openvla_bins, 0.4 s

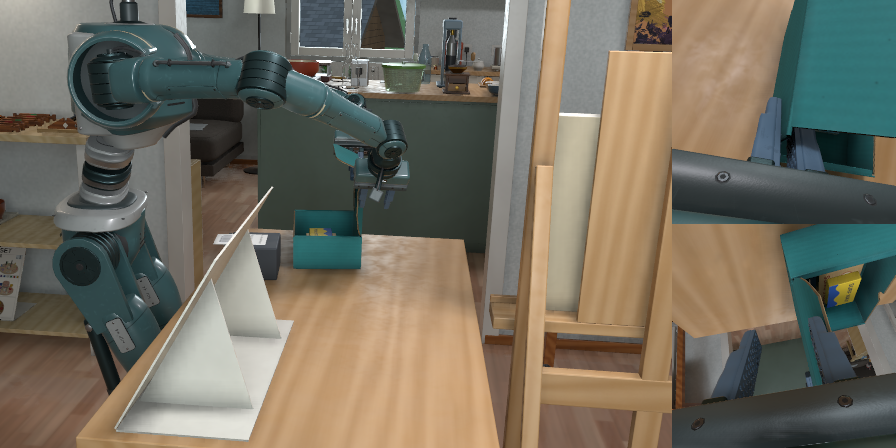R 84 -49 1664, -10 56 82, -99 -5 -9, 43. L 50 -123 1910, 0 87 -49, -100 -3 -5, 7. Base. Camera 590, 2 -96 -28

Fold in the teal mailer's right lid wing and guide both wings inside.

115 124 140 129 129 129 152 128 128 128 128 128 128 13 128 128 128
